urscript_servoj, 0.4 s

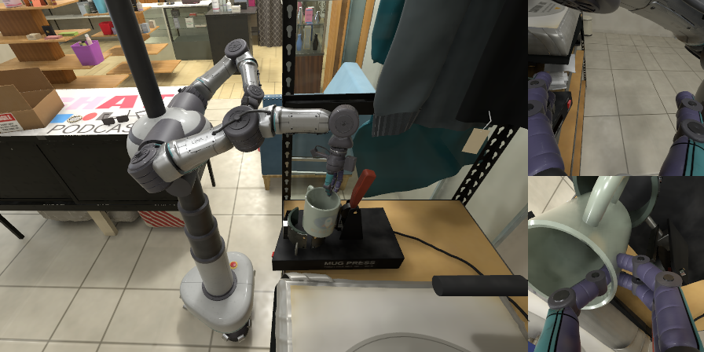R joints 111 -19 -64 36 -134 97 112, 445 -201 238, -9 -28 -96, 59 76 -27, 0, tips 0 -5 95, 8 5 96, -8 4 96. L joints 126 44 59 134 39 -19 -26, 215 -36 292, -14 -97 -21, -99 14 3, 83, tips 0 50 96, 8 -49 97, -8 -49 97. Torso joints 422. Camera 324 -649 685, -6 75 -66, 100 4 -4
servoj([1.9421, -0.3388, -1.1120, 0.6253, -2.3340, 1.6873, 1.9597]) # right
rq_move(255) # right
set_thumb([0.000, -0.005, 0.095]) # right
set_index([0.008, 0.005, 0.096]) # right
set_middle([-0.008, 0.004, 0.096]) # right
servoj([2.2070, 0.7601, 1.0357, 2.3442, 0.6877, -0.3243, -0.4529]) # left
rq_move(0) # left
set_thumb([0.000, 0.050, 0.096]) # left
set_index([0.008, -0.049, 0.097]) # left
set_middle([-0.008, -0.049, 0.097]) # left
set_torso([0.422])

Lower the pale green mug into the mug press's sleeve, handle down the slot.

servoj([1.9494, -0.3909, -1.1244, 0.6631, -2.2990, 1.7633, 2.2097]) # right
set_thumb([0.000, 0.024, 0.067]) # right
set_index([0.008, -0.022, 0.076]) # right
set_middle([-0.008, -0.020, 0.079]) # right
servoj([2.2065, 0.7602, 1.0363, 2.3448, 0.6879, -0.3235, -0.4533]) # left
